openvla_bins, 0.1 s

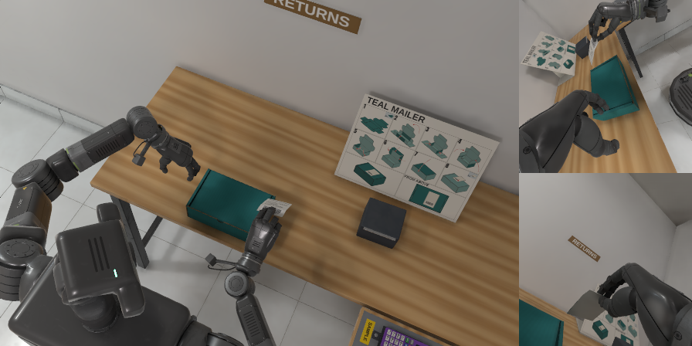R 25 114 1440, 36 -51 78, 21 -78 -60, 0, tips 14 41 123, 24 50 125, 6 54 125, -10 43 56, -22 42 51. L -244 -1 1519, -15 51 85, -98 -22 -5, 60, tips 15 -10 124, 24 -84 126, 6 -84 125, -10 -40 66, -21 -39 59. Base. Camera 2257, 5 -53 -85

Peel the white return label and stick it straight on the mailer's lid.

111 120 133 128 128 128 0 128 128 128 128 128 128 128 128 128 128 128 128 128 128 128 128 128 128 128 128 128 158 128 128 128 128 128 128 128 128 128 128 128 128 128 128 128 128 128 128
